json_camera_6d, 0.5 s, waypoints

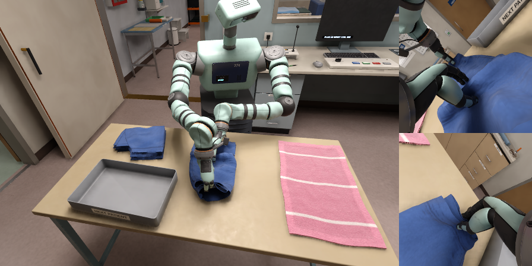R 33 184 749, 5 69 73, 1 73 -69, 0, tips 12 30 105, 18 41 105, 3 41 105. L 60 102 908, -4 94 35, 28 -32 91, 41, tips 13 -15 104, 18 -68 105, 3 -68 105. Base. Camera 653, -5 -80 -60
{"right": {"position": [0.033, 0.184, 0.749], "rotation": [0.999, -0.038, -0.031, 0.006, 0.727, -0.686], "gripper": 0.000, "thumb": [0.012, 0.030, 0.105], "index": [0.018, 0.041, 0.105], "middle": [0.003, 0.041, 0.105]}, "left": {"position": [0.060, 0.102, 0.908], "rotation": [-0.961, -0.129, 0.246, 0.275, -0.324, 0.905], "gripper": 0.041, "thumb": [0.013, -0.015, 0.104], "index": [0.018, -0.068, 0.105], "middle": [0.003, -0.068, 0.105]}, "base": [0.000, 0.000, 0.000]}

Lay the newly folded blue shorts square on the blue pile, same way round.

{"right": {"position": [0.031, 0.206, 0.747], "rotation": [0.999, -0.041, -0.032, 0.004, 0.674, -0.739], "gripper": 0.000, "thumb": [0.020, 0.073, 0.076], "index": [0.014, 0.011, 0.085], "middle": [0.005, 0.027, 0.096]}, "left": {"position": [0.061, 0.107, 0.910], "rotation": [-0.960, -0.135, 0.246, 0.278, -0.329, 0.903], "gripper": 0.046, "thumb": [0.013, -0.009, 0.105], "index": [0.018, -0.068, 0.105], "middle": [0.004, -0.069, 0.105]}, "base": [0.000, 0.000, 0.000]}
